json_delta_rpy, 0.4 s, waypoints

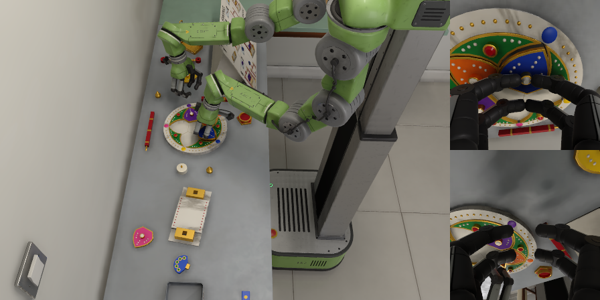R 507 -183 67, -20 14 -97, -57 -82 0, 26, tips 18 -21 131, 18 21 131, -18 20 130, -18 -20 130. L 452 -21 32, 26 2 -97, 15 99 6, 10, tips 18 14 131, 18 -12 131, -18 -6 130, -18 8 130. Base. Camera 331 933 1269, 2 -58 -82, -100 -4 0

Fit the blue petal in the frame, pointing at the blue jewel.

{"right": {"position": {"x": -0.1, "y": 0.3, "z": 0.2}, "thumb": {"thumb_x": 0.0, "thumb_y": -0.2, "thumb_z": -0.5}, "index": {"index_x": 0.0, "index_y": 0.6, "index_z": 0.4}, "middle": {"middle_x": 0.0, "middle_y": 0.1, "middle_z": 0.0}, "ring": {"ring_x": 0.0, "ring_y": -0.1, "ring_z": 0.0}}, "left": {"position": {"x": -1.7, "y": 1.3, "z": -7.3}, "rotation": {"roll": -0.1, "pitch": 0.0, "yaw": 0.0}, "grip": 0.00, "thumb": {"thumb_x": 0.0, "thumb_y": -3.7, "thumb_z": -1.8}, "index": {"index_x": 0.0, "index_y": 5.2, "index_z": -2.9}, "middle": {"middle_x": 0.0, "middle_y": 0.9, "middle_z": -0.4}, "ring": {"ring_x": 0.0, "ring_y": -0.9, "ring_z": -0.4}}, "base": {"forward": 0.0, "left": 0.2, "turn_left": 0.0}}
